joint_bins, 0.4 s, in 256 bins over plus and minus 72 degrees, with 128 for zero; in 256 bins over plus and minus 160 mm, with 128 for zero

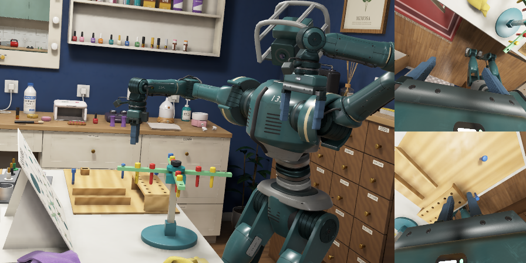R joints 108 89 -106 110 -88 92 -119, 365 -448 192, 0 1 -100, -64 -76 -1, 31. L joints 13 128 13 114 -45 96 -153, 297 349 418, 0 0 -100, 0 -100 0, 110. Torso joints 410. Base. Camera 1265 1336 603, -54 -82 -17, -84 54 10

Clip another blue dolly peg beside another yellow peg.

118 136 126 106 124 115 105 72 128 128 128 128 128 128 128 255 128 128 128 128
